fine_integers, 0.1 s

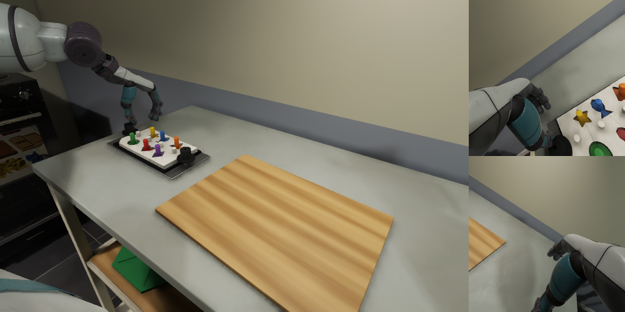R 384 -623 231, 0 0 -100, 94 -34 0, 119, tips 21 -14 152, 30 130 154, 6 130 155. L 805 206 53, -1 1 -100, -94 35 1, 48, tips 14 -26 152, 34 -94 154, 9 -95 154. Camera 175 -281 362, 83 24 -51, 29 -96 3
38383,-62256,23122,-25744,-18000,-97,11900,2133,-1362,15190,2992,12963,15359,579,13029,15450,80502,20607,5310,17946,-25764,-116,4803,1428,-2596,15185,3365,-9415,15425,866,-9464,15413

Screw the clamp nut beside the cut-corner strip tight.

38283,-62294,23139,-25745,-18000,-116,11900,2125,-1353,15192,2996,12954,15362,572,13023,15453,79008,18946,5310,18022,-25743,-79,4893,2328,-2496,15285,3363,-9419,15422,861,-9450,15402
